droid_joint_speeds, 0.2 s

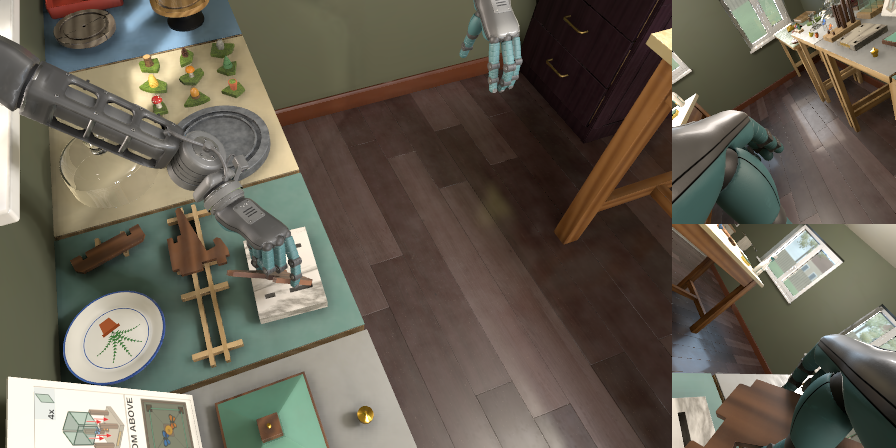R joints -44 56 -7 108 -51 -39 96, 352 -488 124, 34 -35 -87, 92 -8 39, 38, tips 15 10 124, 14 81 125, 6 45 62, -10 43 56. L joints 19 15 -34 99 32 -65 -6, 516 19 227, 0 -10 -100, -72 69 -7, 96, tips 15 12 123, 21 -106 124, 4 -106 125, -13 -107 122. Torso joints 708. Base. Camera 613 -798 837, -25 51 -82, 90 43 -1

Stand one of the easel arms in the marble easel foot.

[0.02, 0.41, -0.11, 0.05, 0.22, 0.22, -0.43, 0.76, -0.005, -0.005, -0.001, 0.000, 0.005, 0.000, 0.000, 0.000, 0.000, 0.000, 0.000, 0.000, 0.00, 0.00, 0.00, 0.00, 0.00, 0.00, 0.00, 0.00, 0.000, 0.000, 0.000, 0.000, 0.000, 0.000, 0.000, 0.000, 0.000, 0.000, 0.000, 0.000, 0.000, 0.000, 0.000, 0.00]
